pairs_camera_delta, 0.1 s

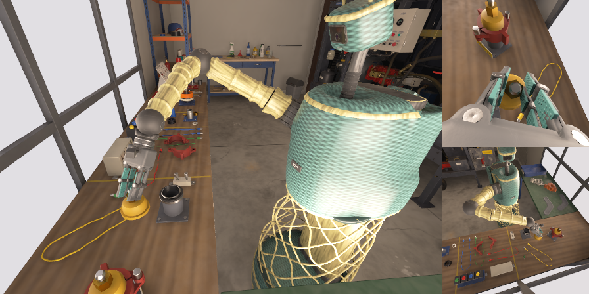R -284 143 652, -25 96 -7, -91 -21 34, 31. Base. Camera 651, 1 -86 -51

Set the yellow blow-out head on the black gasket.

position x=+37 y=-33 z=+27 rotation rx=-0.1 ry=+0.5 rz=+0.4 grip=-12 | base forward=+0 left=+0 turn_left=+0.0
